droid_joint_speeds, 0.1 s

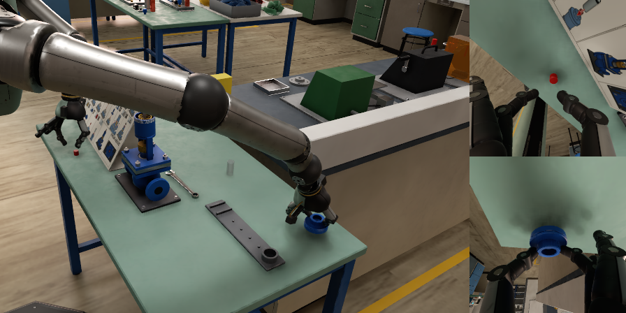R joints 79 40 -120 50 -25 11 10, 747 -414 58, 48 12 -87, -26 97 -1, 33, tips 0 -24 145, 23 79 145, 0 27 146, -23 78 145. L joints 77 66 -115 124 -61 -15 -82, 302 291 52, -14 -9 -99, 70 -71 -4, 29, tips 0 24 145, 23 -100 131, 0 -22 146, -23 -103 129. Torso joints 789. Base. Camera -9 -1040 778, 51 70 -50, 83 -56 7

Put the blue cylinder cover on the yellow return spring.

[0.32, 0.30, -0.03, 0.79, -0.14, -0.23, -0.19, 0.85, 0.000, 0.000, 0.000, 0.000, 0.000, 0.000, 0.000, 0.000, 0.000, 0.000, 0.000, 0.000, 0.00, 0.00, 0.00, 0.00, 0.00, 0.00, 0.00, 0.77, 0.000, 0.000, 0.000, 0.000, 0.000, 0.000, 0.000, 0.000, 0.000, 0.000, 0.000, 0.000, -0.001, 0.000, 0.000, 0.00]
